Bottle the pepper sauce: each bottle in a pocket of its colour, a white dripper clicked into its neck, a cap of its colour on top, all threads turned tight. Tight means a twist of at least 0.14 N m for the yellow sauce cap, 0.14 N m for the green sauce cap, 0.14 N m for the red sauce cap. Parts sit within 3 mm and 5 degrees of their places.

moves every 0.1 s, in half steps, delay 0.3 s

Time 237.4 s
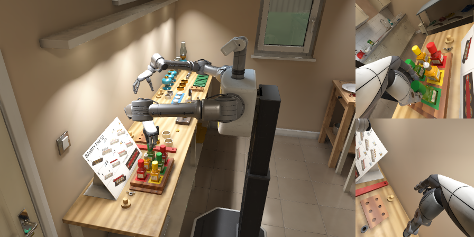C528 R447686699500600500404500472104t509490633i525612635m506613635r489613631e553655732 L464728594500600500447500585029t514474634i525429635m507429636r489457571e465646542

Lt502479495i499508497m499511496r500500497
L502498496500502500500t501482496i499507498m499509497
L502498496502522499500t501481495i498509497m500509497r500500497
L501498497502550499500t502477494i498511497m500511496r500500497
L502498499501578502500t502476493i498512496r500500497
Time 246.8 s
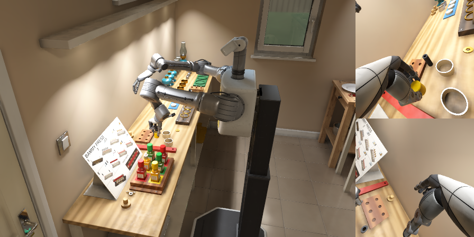C528 R447686699500600500404500472104t509490633i525612635m506613635r489613631e553656732 L469742653500600500559500420024t515472634i526433636m507432635r489457565e474630571

L492434411497434499500t503465486i497520492r500499498
L493446413497422499500t503465486
L493456413497416499500t503465487r500498499
L493468413497412499500t503465486
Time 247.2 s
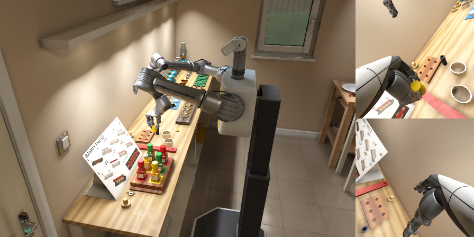C528 R447686699500600500404500472104t509490633i525612635m506613635r489613631e553656732 L467722637500600501579500438023t515472634i526433636m506432635r489455562e472613559

L492474415497412499500t503465486
L492478415497410499500t503465486
L492482415497410499500t503465486e496504490
L492488411497412499500t503465486
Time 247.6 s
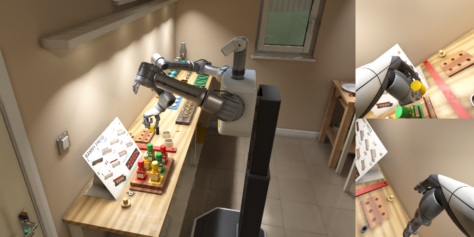C528 R447686699500600500404500472104t509490633i525612635m506613635r489613631e553656732 L465712618500600501600500501023t515472634i528433636m507432635r489453560e472606553

L491494406497414499500t503465486
L491504398497418499500t503465486
L491514395497428499500t503465486
L491528402497448499500t503465486
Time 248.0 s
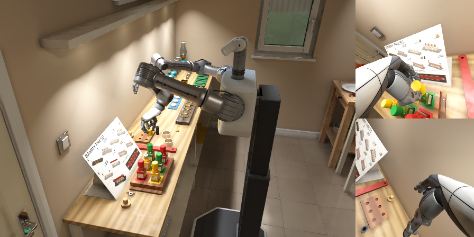C528 R447686699500600500404500472104t509490633i525612635m506613635r489613631e553656732 L462709600500600501580499560023t515472634i528433636m507432635r489453560e471606547

L494542414497468499500t503465486
L497540443498484501500t503465487
L499532472t503465487i495520492
L501518490500500500500t503465486
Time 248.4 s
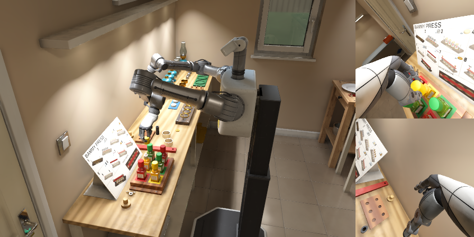C528 R446686699500600500404500472104t509490633i525612635m506613635r489613631e553656732 L460713580500600500545500589023t515472634i528433636m507432635r489453560e467612535

Lt503465486
Lt503465486
Lt503465486
Lt503465486
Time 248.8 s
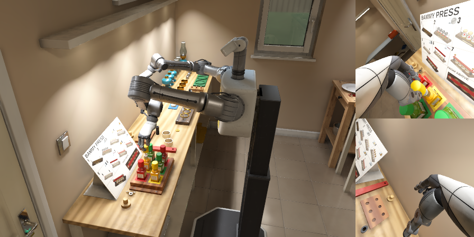C528 R447686699500600500404500472104t509490633i525612635m506613635r489613631e553656732 L459719574500600500542500591023t515472634i527433636m507432635r489453560e467615533

L501504497t503465486
L501510497t503465486
L502522496t503465486
L502530496t503465486
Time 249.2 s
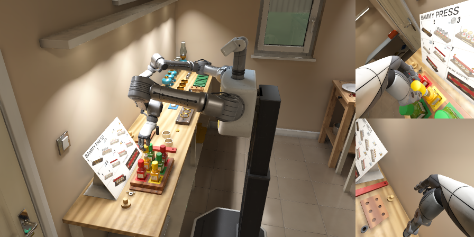C528 R447686699500600500404500472104t509490633i525612635m506613635r489613631e553656732 L459719574500600500542500591023t515472634i527433636m506432635r489453560e467615533

L502530496t503465486
L501526497t503465486
L502518496t503465486
L503510498500504500500t503465486
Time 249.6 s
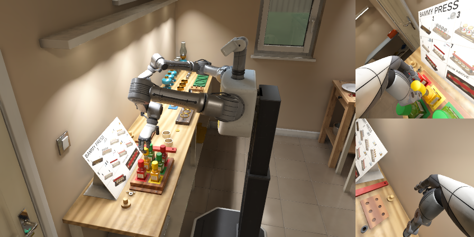C528 R447686699500600500404500472104t509490633i525612635m506613635r489613631e553656732 L459723574500600500542500591023t515472634i527433636m506432635r489453560e466618534

L502504499500528500500t502465486e501492506
L502500499500558500500t502465486
L502500499500584500500t502465486
L502502499500602500500t502465486
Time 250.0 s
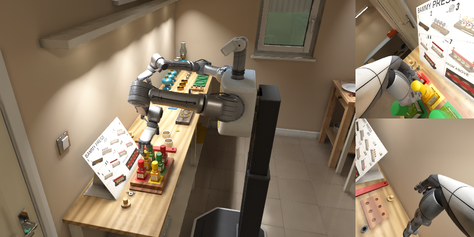C528 R447686699500600500404500472104t509490633i525612635m506613635r489613631e553656732 L459728574500600500543500590023t515472634i527433636m506432635r489453560e465621535

L502502499502610499500t502465487e510458470
L502500499502610499500t502465486
L503500498501610502500t502465486
L504502500500612500500t502465486e512478424
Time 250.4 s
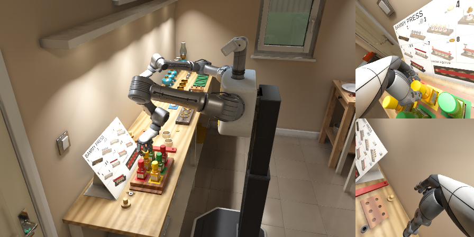C528 R447686699500600500404500472104t509490633i525612635m506613635r489613631e553656732 L459728574500600499589500545023t515472634i527433636m506432635r489453560e467612531

L506502499502610499500t502465486e514500390
L505502497502610499500t502465486e518518373
L505502492502610499500t502465486e519514399
L503502493502610499500t502465486e513492464
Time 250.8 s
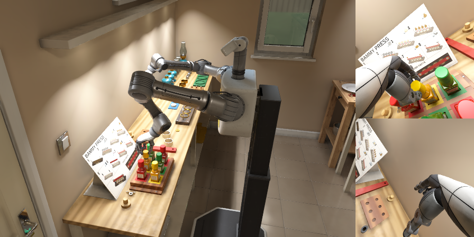C528 R447686699500600500404500472104t509490633i525612635m506613635r489613631e553656732 L459728575500600499597500476023t515472634i527433636m506432635r489453560e469606521

L503502498502612499500t502465486
L501502502504612500500t502465486e492460594
L502502499502610499500t502465487
L501502497499610498500t502465487e488492613
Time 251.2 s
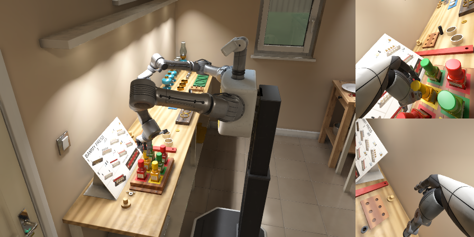C528 R447686699500600500404500472104t509490633i525612635m506613635r489613631e553656732 L460728574500600499550499414023t515472634i527433636m506432635r489453560e472607503

L501502494497610499500t502465487e489508611
L502502496499602498500t502465487e492516609
L502500496499566498500t502465487
Lt502465487
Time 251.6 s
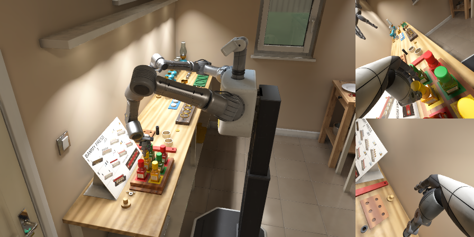C528 R447686699500600500404500472104t509490633i525612635m506613635r489613631e553656732 L460728575500600500462500407023t515472634i527433636m506432635r489453560e471600528

Lt502465487
Lt502465487m500515494
Lt502465487
Lt502465486
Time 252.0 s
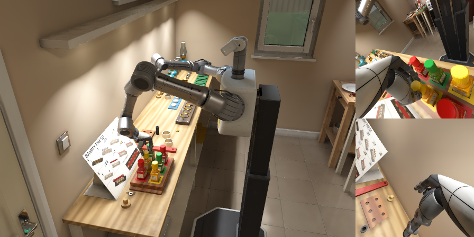C528 R446686700500600500404500472104t509490633i525612635m506613635r489613631e553655732 L460728574500600500430500429023t515472634i527433636m506432635r489453560e471601536

Lt501473491i496516494m499512495
Lt500491498i499505499m499504499
Lt500501500i500499500m499500500
L501498497m500499500
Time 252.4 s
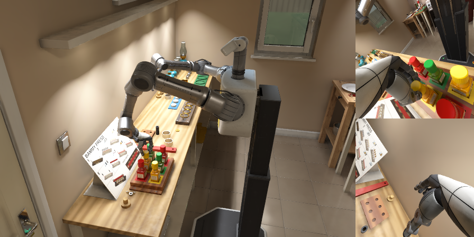C528 R447686699500600500404500472104t509490633i525612635m506613635r489613631e553655732 L460728574500600500430500429023t515472634i527433636m507432635r489453560e471601537

L501498497501496502500i500499500
L502500499501472502500t500500499i500499500m501499500
L502500499500442500500t500502500i500497500m500497500
L501498497500414500500t499505499i500491499m500493499r500501503
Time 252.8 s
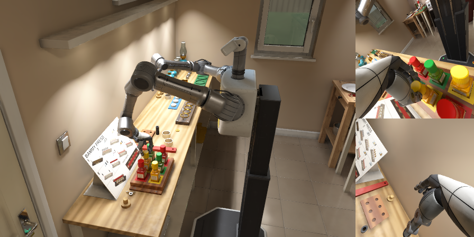C528 R447686699500600500404500472104t509490633i525612635m506613635r489613631e553655732 L460728574500600500430500429027t514474634i527432636m506430636r489453560e471601537

L501498497501398502500t499506500i499490499m500492499r500503506
L499498498503390501500t499503501i499493500m500494500r500503507
L500498500503388501500t500499500r500502507
L502500499502390499500t500497500
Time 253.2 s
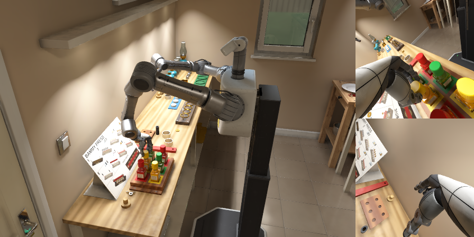C528 R446686699500600500404500472104t509490633i525612635m506613635r489613631e553655732 L460728575500600499461499408033t514477634i527428636m507427635r489453561e471599529

L503500493499394498500r500500503e514632345
L498496489500392500500r500500502e509622408
L495494496502388503500e492598479
L497494502500386504500
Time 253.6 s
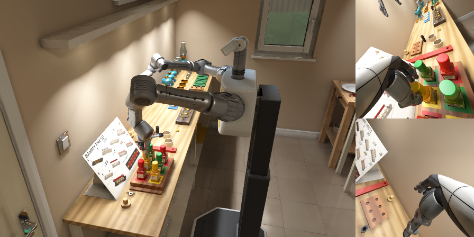C528 R447686699500600500404500472104t509490633i525612635m506613635r489613631e553655732 L460729576500600500538499408041t514478634i526421636m507421635r489457569e472609501

L500498504499388503500e465554573
L501498502499388503500
L500498500498390504500
L502498499498388501500
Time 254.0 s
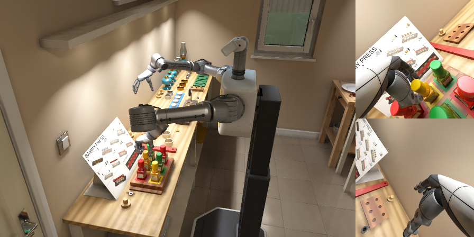C528 R447686699500600500404500472104t509490633i525612635m506613635r489613631e553656732 L459728574502600500596498473040t514478634i526421636m507421635r489457571e470632496

L503498498498388501500e484548581
L503500498498388501500e486514584
L503500501498390501500e488480587
L503498501497388499500e492468574
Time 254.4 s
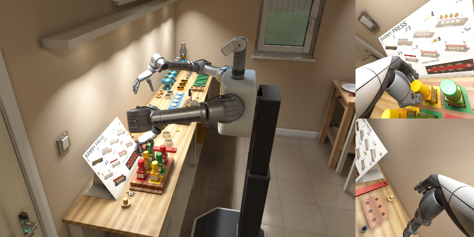C528 R446686699500600500404500472104t509490633i525612635m506613635r489613631e553656732 L459728574501600501586499551040t514478634i526421636m507421635r489457571e465642512

L502496499498388501500e496480554
L499496498500388500500e499506524
L501498497502388499500
L501500497502388499500
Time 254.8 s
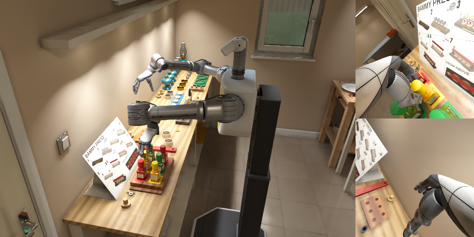C528 R447686699500600500404500472104t509490633i525612635m506613635r489613631e553655732 L460728574500600500522500598040t514478634i526421636m507421635r489457571e464638526

L501498497500388500500
L502498499500388500500
L503498501501388502500
L502500499503388501500
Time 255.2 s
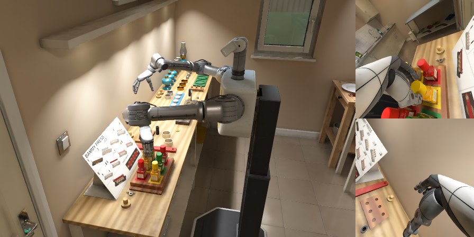C528 R446686699500600500404500472104t509490633i525612635m506613635r489613631e553656732 L460728574500600500453500588040t514478634i526421636m507421635r489457571e464643524

L501500497503388501500
L501500497502388499500
L502498499502388499500
L500498500503386501500
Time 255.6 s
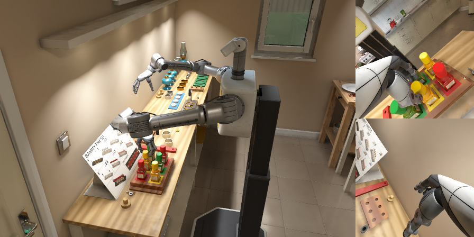C528 R447686699500600500404500472104t509490633i525612635m506613635r489613631e553656732 L460728574500600499404500527040t514477634i526421636m507421635r489457571e466650512

L500498500503388501500
L500498500503388501500
L500496500503392501500
L500496500504428502500
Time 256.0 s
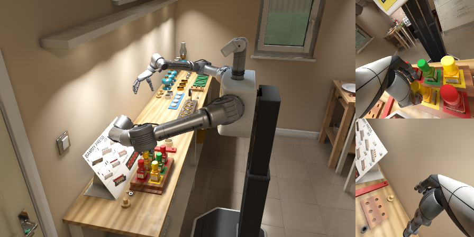C528 R447686699500600500404500472104t509490633i525612635m506613635r489613631e553656732 L460728574500600498420499440040t514477634i526421636m507421635r489457571e474653488

L500496500504470502500
L500498500503494501500
hold
Li500503500m500501500
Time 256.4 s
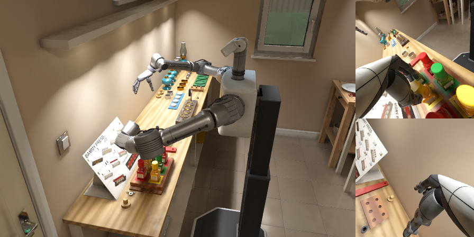C528 R447686699500600500404500472104t509490633i525612635m506613635r489613631e553656732 L460728574500600499469499405040t514477634i526421636m507421635r489457571e479650477

Lt501496501i500506500m500505500
Li500506500
Lt501496500i500506500m500505500
Lt501495500i500507500m500505500
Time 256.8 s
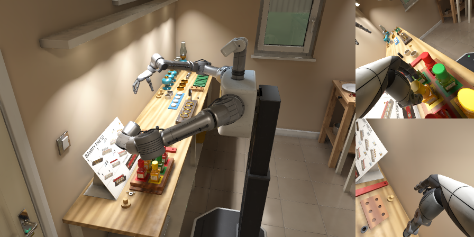C528 R446686699500600500404500472104t509490633i525612635m506613635r489613631e553656732 L460728574500600500470500405040t514477634i526422636m507421635r489457571e480650477

Lt501495500i500506500m500505500
Lt500501500i500507500m500501500
Lt501488497i499507498m500505498r500500499
Lt503474491i497512495m499511495r500500497
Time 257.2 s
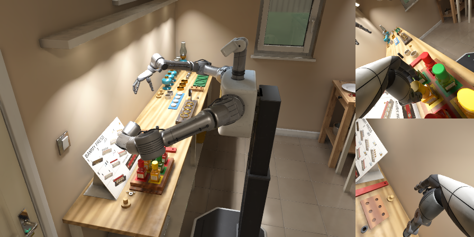C528 R447686699500600500404500472104t509490633i525612635m506613635r489613631e553656732 L460728574500600500470500405029t515473634i526430636m507427635r489457571e480650477

Lt503469489i497513494m499513494
L502498499500504500500t502474492i498512496m500511496r500500497
L502498499500526500500t502474492i498515496m500512496r500500497
L502498499500554500500t502473491i497515495m500513495r500500497
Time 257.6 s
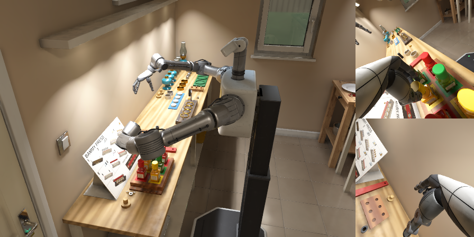C528 R447686699500600500404500472104t509490633i525612635m506613635r489613631e553656732 L460728574500600500470500405024t515471634i526432636m506429635r489457569e480650477

L502500499500580500500t502473491r500500497
L502500499498600501500t503469489i497517494m500515494r500499497
L502500499498610501500t503466487i497519493m500516493r500499497
L502500499498610501500t504464486m499517493r500499497
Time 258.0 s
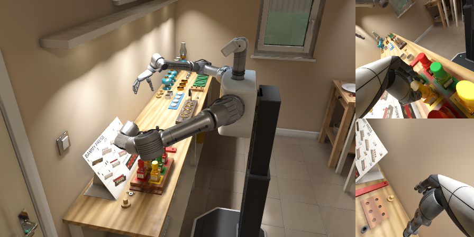C528 R447686699500600500404500472104t509490633i525612635m506613635r489613631e553656732 L460728574500600500452500412024t515471634i526432636m506429635r489457566e478652480

L502500499498610501500t504464486
L503500498498610501500t504464486r500499498
L503500498497612499500t504464486
L502500499498612501500t503464485r500498499
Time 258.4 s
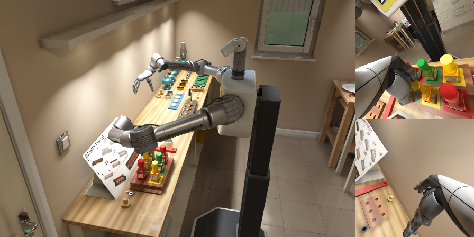C528 R446686699500600500404500472104t509490633i525612635m506613635r489613631e553656732 L460728574500600501402500478023t515471634i526432636m506430635r489455562e469654502

L502500499498610501500t503464485
L503500498497612502500t503464486
L502500499497612502500t503465486e491444562
L501500497498610501500t503465486e494434551
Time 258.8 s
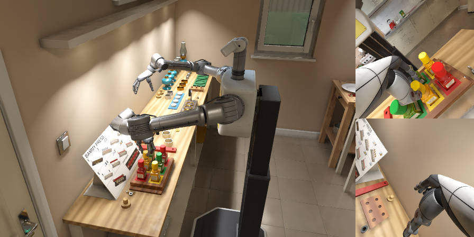C528 R447686699500600500404500472104t509490633i525612635m506613635r489613631e553656732 L460728574500600501412500547023t515470634i526432636m506430635r489454560e466651515

L501500497498612501500t503465486
L501500497500612500500t503464486
L501500497500610500500t503465486
L501500497501610502500t502465486
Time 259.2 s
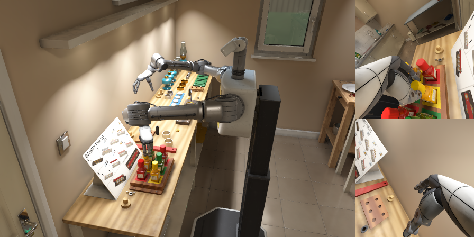C528 R447686699500600500404500472104t509490633i525612635m506613635r489613631e553656732 L459728574500600500473500596023t515470634i526432636m506430635r489453560e464640526

L502500496501612502500t502465486
L503500498500610500500t502465486
L503500498500610500500t502465486
L503500498501610502500t502465486
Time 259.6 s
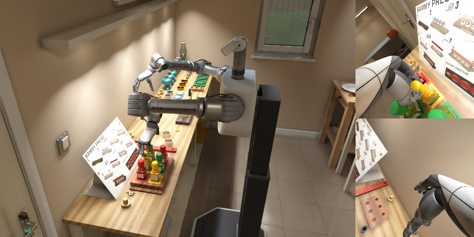C528 R447686699500600500404500472104t509490633i525612635m506613635r489613631e553656732 L459728574500600500551500586023t515470634i526432636m506430635r489453560e464630527

L503500498503612501500t502465486i497520493
L503500498502612499500t502465486
L502500496502610499500t502465485
L504500495502610499500t502465485e526470428
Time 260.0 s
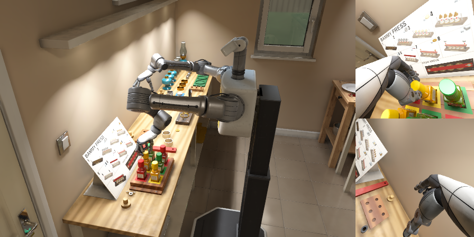C528 R447686699500600500404500472104t509490633i525612635m506613635r489613631e553656732 L459729575500600499599500513023t515470634i526432636m506430635r489453560e467619515

L504500495502612499500t502464485e525482430
L504502495502610499500t501465486i496519492e517478466
L502500496503600498500t501465486
L502500499503590498500t501465486
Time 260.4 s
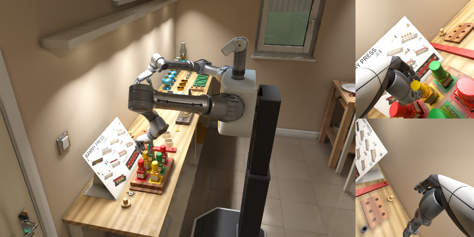C528 R447686699500600500404500472104t509490633i525612635m506613635r489613631e553655732 L460729575500600499578499437023t515470634i527432636m506430635r489453560e471612501

L502500499502580499500t501465486
L502498496499574498500t501465486
L502500496499572498500t501465486m501516493
L502500496499568498500t501465486e492500571
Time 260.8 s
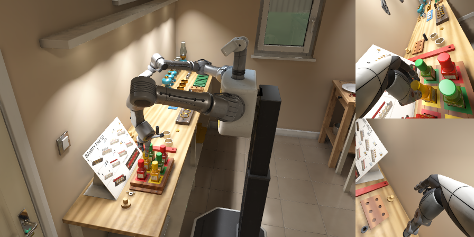C528 R447686699500600500404500472104t509490633i525612635m506613635r489613631e553656732 L460729575499600500518500402023t515471634i526432635m505430635r489453560e472602511

L501498494499546498500t501465486
Lt501465486
L502500499500492500500t501466487i497517494
L502500499501488502500t500466487
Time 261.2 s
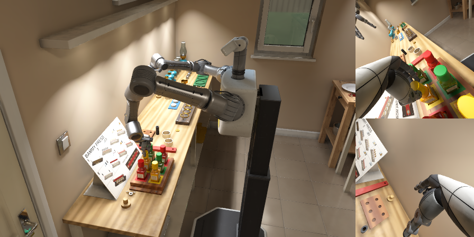C528 R447686699500600500404500472104t509490633i525612635m506613635r489613631e553656732 L460729574500600500471500404022t515470634i526434635m506429635r489453560e471600524

Lt500466487
Lt500466486m499518492
Lt500466486
L501498497t500480494i498509497m500510496
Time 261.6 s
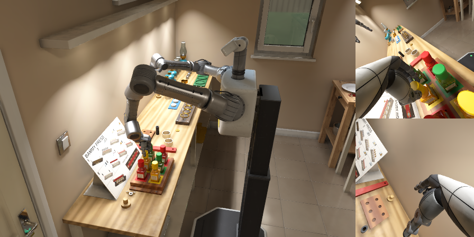C528 R447686699500600500404500472104t509490633i525612635m506613635r489613631e553656732 L460729575499600500474500403022t515470634i526434635m507429635r489453560e471600522

Lt500498500i500501500m501501500
L501498497t500501500i500499500m501500500
Lm501500500
Lt500500499i500499500m500499500
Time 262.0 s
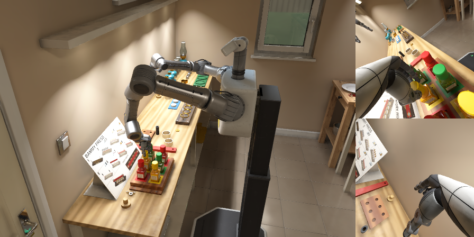C528 R447686699500600500404500472104t509490633i525612635m506613635r489613631e553656732 L460729575499600500474500404022t515470634i526434635m506429635r489453560e471600522

L503500498i500499500
L503494498t499503500i500495500m500496500
L503482498t499507500i500489500m501491499r500502505
L503458498t498511500i499487500m501489499
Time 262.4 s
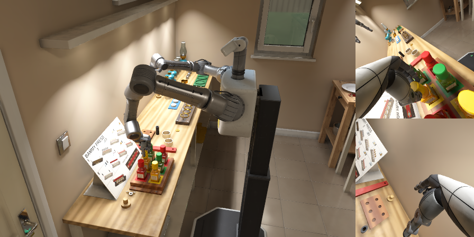C528 R447686699500600500404500472104t509490633i525612635m506613635r489613631e553656732 L460729575499600500473500404027t515473633i527432635m506427636r489453560e471600522

L503430498t498512500i499487500m500489500r500501506
L508410495500490500500t498510500i499488500m500490500r500501506
L518406491499468498500t499509500i500489500m500490500r500501505
L528414485499444498500t499509500i500489500m500490500r500501504
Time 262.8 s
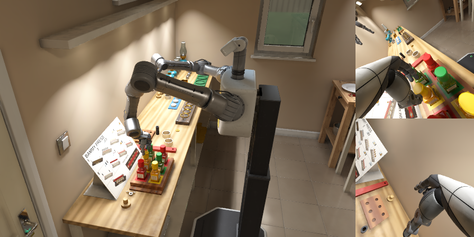C528 R446686699500600500404500472104t509490633i525612635m506613635r489613631e553656732 L460720575499600500473500404049t513483634i526419635m507415635r489455565e474593522

L537428480500424500500t498510500i500489500m500489500
L542444476502418499500t498510500i500489500m500489500
L548460475501422497500t498511500i500489500m500489500
L548474475501440497500i500492500
